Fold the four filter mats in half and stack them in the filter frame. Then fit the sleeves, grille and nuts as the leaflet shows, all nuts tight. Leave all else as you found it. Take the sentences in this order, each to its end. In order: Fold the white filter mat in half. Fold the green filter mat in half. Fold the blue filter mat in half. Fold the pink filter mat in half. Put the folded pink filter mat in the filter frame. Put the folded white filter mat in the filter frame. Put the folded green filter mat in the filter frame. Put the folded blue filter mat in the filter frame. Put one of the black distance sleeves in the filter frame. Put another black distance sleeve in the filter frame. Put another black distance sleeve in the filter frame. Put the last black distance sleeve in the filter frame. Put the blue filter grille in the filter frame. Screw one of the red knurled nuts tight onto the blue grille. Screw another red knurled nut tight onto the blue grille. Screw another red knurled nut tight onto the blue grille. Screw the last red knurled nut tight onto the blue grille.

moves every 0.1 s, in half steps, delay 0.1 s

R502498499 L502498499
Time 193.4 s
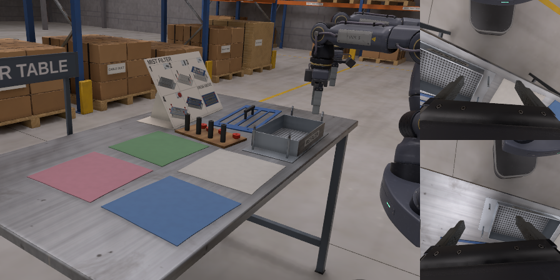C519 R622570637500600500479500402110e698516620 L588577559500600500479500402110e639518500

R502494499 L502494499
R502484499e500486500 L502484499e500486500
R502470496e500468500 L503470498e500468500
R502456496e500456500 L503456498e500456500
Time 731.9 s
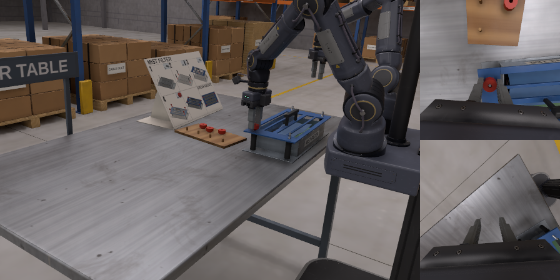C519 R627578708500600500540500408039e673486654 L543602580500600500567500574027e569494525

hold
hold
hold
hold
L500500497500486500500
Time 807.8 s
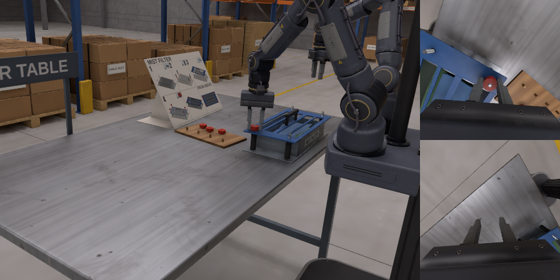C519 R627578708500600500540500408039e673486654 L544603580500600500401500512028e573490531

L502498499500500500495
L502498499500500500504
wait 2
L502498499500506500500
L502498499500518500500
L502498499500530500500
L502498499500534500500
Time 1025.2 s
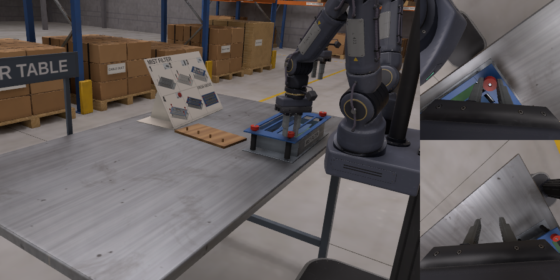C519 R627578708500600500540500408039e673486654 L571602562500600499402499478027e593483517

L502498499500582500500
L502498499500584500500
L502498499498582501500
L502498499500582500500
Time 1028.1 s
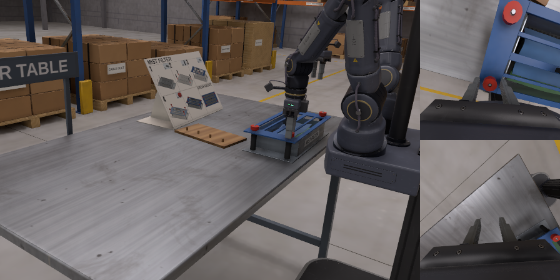C519 R627578708500600500540500408039e673486654 L571602562499600501526500597043e592484515

L503500498502372499500
L502498499500376500500
L502498499500378500500
L500498497500376500500
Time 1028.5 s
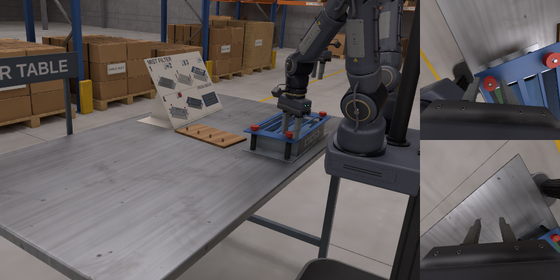C519 R627578708500600500540500408039e673486654 L571602562499600500440500580043e592484516

L500500497501376502500
L502500499501376502500
L502500499500378500500
L502498499500374500500
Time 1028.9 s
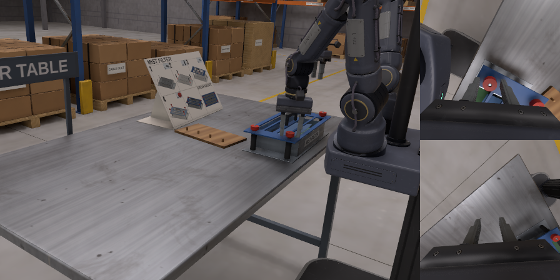C519 R627578708500600500540500408039e673486654 L571602562499600500400499503043e593484517

L502498499500376500500
L502498499503384500500
L500500497503430500500
L503500498500474500500
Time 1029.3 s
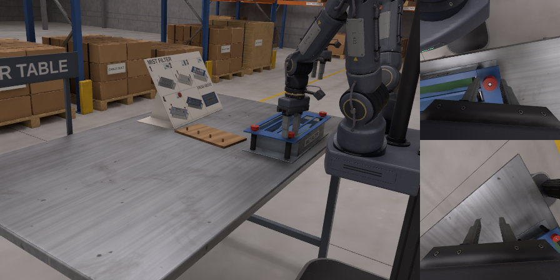C519 R627578708500600500540500408039e673486654 L571602562499600500430499428043e593483517

hold
L502498499500500500500
hold
hold
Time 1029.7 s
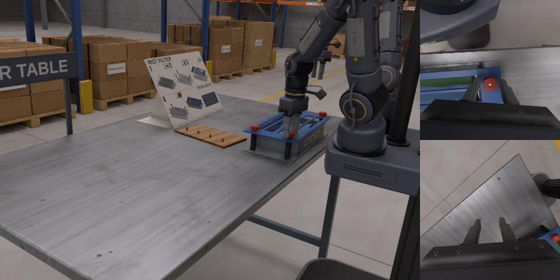C519 R627578708500600500540500408039e673486654 L571602562499600499434499425043e593483517

L502500499500500500495
hold
L502500499500500500495
hold
L502498499500500500495
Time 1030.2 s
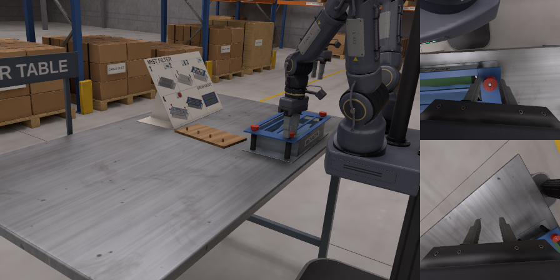C519 R627578708500600500540500408039e673486654 L571602562499600499434499425038e593483517

hold
L502498499500500500495
L500500497500500500495
L500500497500500500495
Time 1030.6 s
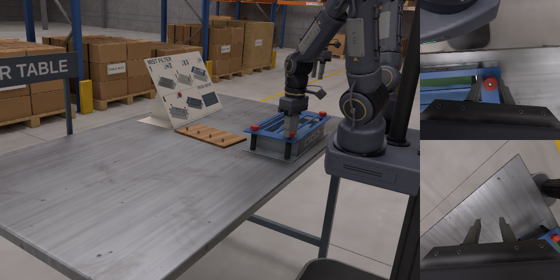C519 R627578708500600500540500408039e673486654 L571602563500600499434499425033e593483517

hold
L503500498501500502495
L503500498501500502495
hold
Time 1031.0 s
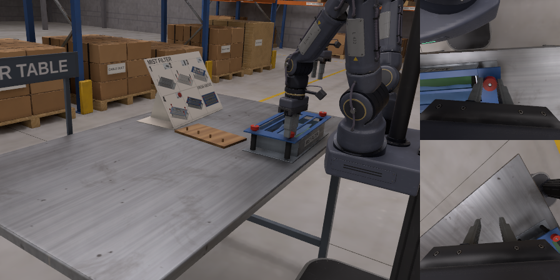C519 R627578708500600500540500408039e673486654 L571602562499600499434499425028e593483517

L502498499500500500495
hold
L502498499500500500504
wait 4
L502498499500508500500
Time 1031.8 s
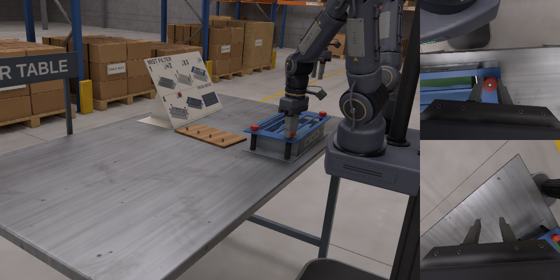C519 R627578708500600500540500408039e673486654 L571602562499600499434499425027e593483517

L500498497500538500500
L500498497500566500500
L500498497500580500500
L502498499498582501500
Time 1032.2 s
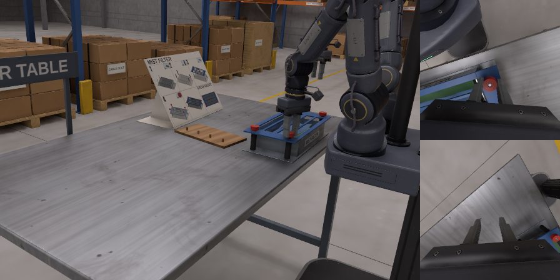C519 R627578708500600500540500408039e673486654 L571602562499600500414499450027e593483517

L502498499498584501500
L502498499498584501500
L502498499500582500500
L502498499500584500500
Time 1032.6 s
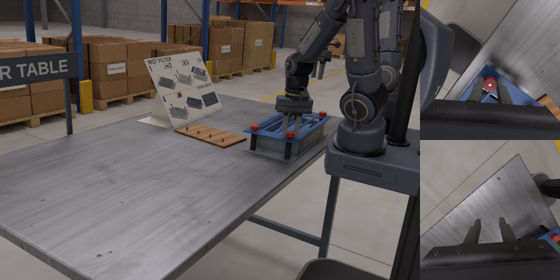C519 R627578708500600500540500408039e673486654 L571602562499600500400499507027e593484517

L502498499498584501500
L502498499500582500500
L500498500500582500500
L500498500500584500500
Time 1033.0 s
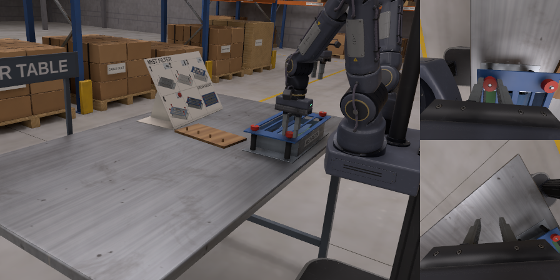C519 R627578708500600500540500408039e673486654 L571602562499600500421499562027e592484516

L500498500500584500500
L502498499500582500500
L502498499500582500500
L502498499498584501500
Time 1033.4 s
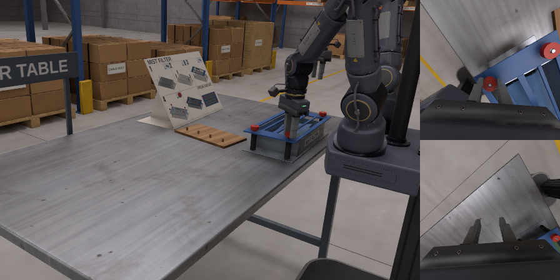C519 R627578708500600500540500408039e673486654 L571602562499600501470499596027e592484516

L502498499500582500500
L502498499500582500500
L502498499500582500500
L502498499500584500500
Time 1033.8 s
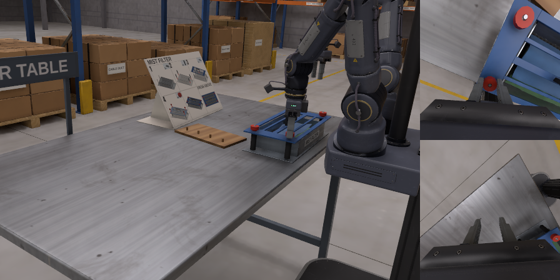C519 R627578708500600500540500408039e673486654 L571602562499600501529500596027e592484515

L502498499500576500500
L502498499500546500500
L502498499500518500500
hold
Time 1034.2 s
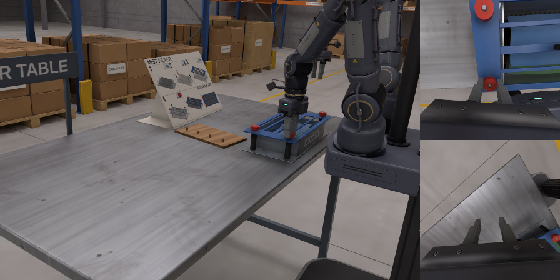C519 R627578708500600500540500408039e673486654 L571602563500600501566499575027e591484515

hold
L502500499500500500516
hold
hold
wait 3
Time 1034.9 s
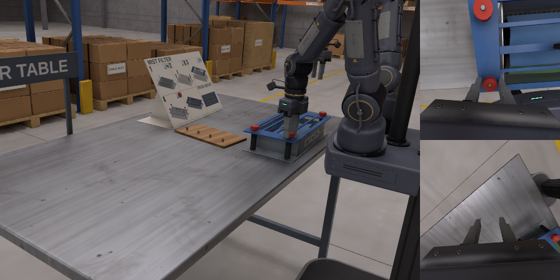C519 R627578708500600500540500408039e673486654 L571602563500600501567499575042e591484515

hold
hold
L502498499500488500500
L502498499500446500500
L503498498501402502500
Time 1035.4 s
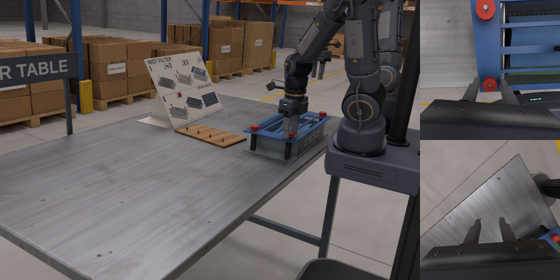C519 R627578708500600500540500408039e673486654 L571602563500600501561499579043e591484515

L503500498501380502500
L502500496500374500500
L500498497502374499500
L502498499500376500500
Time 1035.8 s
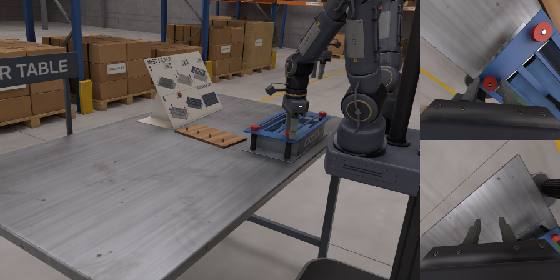C519 R627578708500600500540500408039e673486654 L571602562499600501480499598043e592484516

L502500499500376500500
L500500497500376500500
L500498497501374502500
L502498499501376502500
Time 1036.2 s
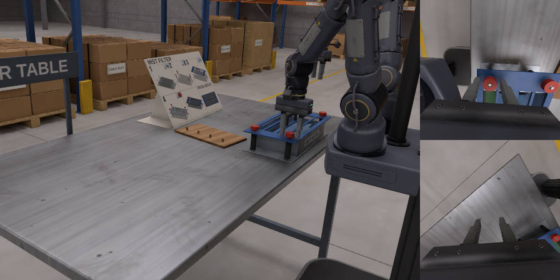C519 R627578708500600500540500408039e673486654 L571602562499600500411499546043e592484516

L502500499500376500500
L502500499502376499500
L502498499500374500500
L503498498500386500500
